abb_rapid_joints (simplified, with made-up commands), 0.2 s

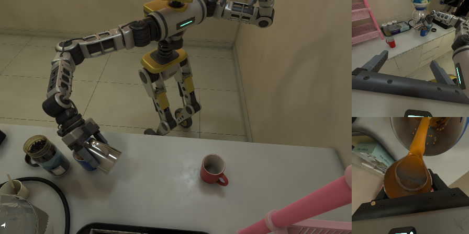R joints 92 105 -88 79 -60 55 97, 397 -633 131, 73 12 -67, -54 70 -47, 79. L joints 81 36 -17 123 -73 87 3, 312 68 396, 23 -87 -43, -96 -14 -22, 110. Torso joints 403. Camera 777 -654 749, -44 41 -80, 65 76 2
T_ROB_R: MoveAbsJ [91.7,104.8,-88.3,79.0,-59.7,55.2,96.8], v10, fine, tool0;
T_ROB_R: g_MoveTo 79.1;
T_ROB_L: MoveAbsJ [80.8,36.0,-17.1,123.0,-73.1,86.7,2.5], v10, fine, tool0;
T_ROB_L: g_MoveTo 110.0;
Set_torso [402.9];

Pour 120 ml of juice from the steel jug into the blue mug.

T_ROB_R: MoveAbsJ [92.7,105.7,-89.5,79.0,-56.3,54.1,94.6], v30, fine, tool0;
T_ROB_R: g_MoveTo 69.2;
T_ROB_L: MoveAbsJ [80.8,36.0,-17.0,123.0,-73.0,86.7,2.5], v10, fine, tool0;
